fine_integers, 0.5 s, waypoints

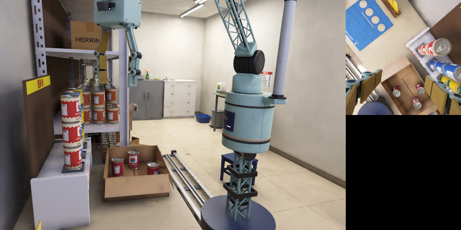R 820 445 1194, 3 0 -100, 71 -71 1, 110. Base. Camera 869 1215 1244, -29 -93 -21, -96 29 4
81986,44526,119357,28964,12024,391,11029,0,0,0

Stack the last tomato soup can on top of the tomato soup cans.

79696,44520,119422,28992,12036,43,11029,-2,-17,2
